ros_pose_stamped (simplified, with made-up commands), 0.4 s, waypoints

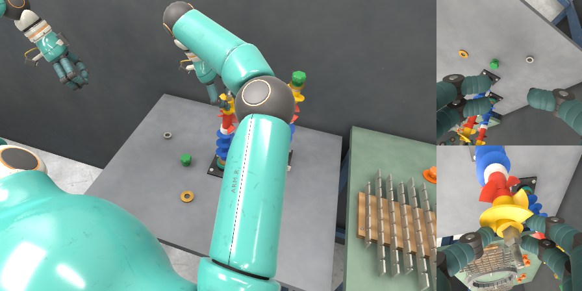R 562 48 290, 29 -39 -87, 94 29 19, 28, tips 0 -24 145, 12 25 147, -12 18 145. L 404 419 279, 22 -45 -87, 71 69 -18, 32, tips 0 25 130, 12 -24 131, -12 -24 130. Base. Camera 16 -261 763, 59 36 -72, 55 -84 3
right_pose: {position: {x: 0.5617, y: 0.0476, z: 0.2901}, orientation: {x: 0.593, y: 0.765, z: -0.065, w: 0.241}}
right_gripper: {position: 0.0284}
right_thumb: {thumb_x: 0.0000, thumb_y: -0.0242, thumb_z: 0.1452}
right_index: {index_x: 0.0115, index_y: 0.0249, index_z: 0.1471}
right_middle: {middle_x: -0.0115, middle_y: 0.0177, middle_z: 0.1452}
left_pose: {position: {x: 0.4040, y: 0.4191, z: 0.2787}, orientation: {x: 0.356, y: 0.898, z: -0.174, w: 0.189}}
left_gripper: {position: 0.0323}
left_thumb: {thumb_x: 0.0000, thumb_y: 0.0251, thumb_z: 0.1295}
left_index: {index_x: 0.0115, index_y: -0.0241, index_z: 0.1307}
left_middle: {middle_x: -0.0115, middle_y: -0.0244, middle_z: 0.1304}
base: {forward: 0.0000, left: 0.0000, turn_left: 0.000}

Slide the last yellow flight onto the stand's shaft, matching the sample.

right_gripper: {position: 0.0347}
right_thumb: {thumb_x: 0.0000, thumb_y: -0.0277, thumb_z: 0.1452}
right_index: {index_x: 0.0115, index_y: 0.0247, index_z: 0.1470}
right_middle: {middle_x: -0.0115, middle_y: 0.0235, middle_z: 0.1465}
left_gripper: {position: 0.0328}
left_thumb: {thumb_x: 0.0000, thumb_y: 0.0251, thumb_z: 0.1296}
left_index: {index_x: 0.0115, index_y: -0.0242, index_z: 0.1306}
left_middle: {middle_x: -0.0115, middle_y: -0.0245, middle_z: 0.1303}
base: {forward: -0.0001, left: 0.0000, turn_left: 0.000}
